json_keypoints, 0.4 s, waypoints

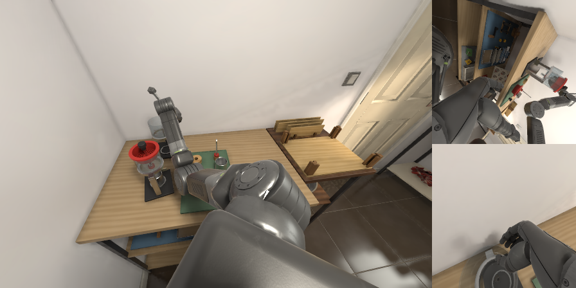R 584 -569 1064, 64 0 -77, -10 -99 -9, 24, tips 15 27 124, 21 66 125, 3 65 125, -13 67 122, -28 67 110. L 257 47 950, -4 -91 42, -30 41 86, 96, tips 15 12 123, 21 -106 124, 4 -106 125, -13 -107 122, -28 -104 102. Base. Head -63 41. Camera 30 -76 1481, 35 -68 -65, -89 -46 0
{"right": {"points": [507.8, -569.6, 1156.1, 586.6, -547.6, 1065.6, 582.0, -591.0, 1061.7], "thumb": [15.2, 26.8, 124.5], "index": [21.1, 65.9, 125.4], "middle": [3.4, 65.4, 125.0], "ring": [-12.5, 66.5, 121.8], "little": [-27.8, 67.2, 109.6]}, "left": {"points": [262.4, 156.0, 900.5, 239.7, 70.6, 1000.3, 274.6, 23.2, 900.3], "thumb": [15.0, 12.0, 123.1], "index": [21.1, -105.6, 124.2], "middle": [4.0, -106.2, 125.3], "ring": [-12.6, -106.9, 121.5], "little": [-28.1, -104.4, 102.2]}, "base": [0.0, 0.0, 0.000], "head": [-1.097, 0.707]}

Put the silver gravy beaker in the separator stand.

{"right": {"points": [507.6, -569.4, 1170.2, 586.5, -546.7, 1079.7, 581.8, -591.5, 1075.7], "thumb": [15.4, 26.5, 124.4], "index": [21.1, 66.9, 125.5], "middle": [4.4, 67.2, 125.0], "ring": [-12.5, 67.9, 121.8], "little": [-28.0, 69.7, 109.6]}, "left": {"points": [262.5, 156.0, 900.5, 239.7, 70.6, 1000.3, 274.6, 23.3, 900.3]}}
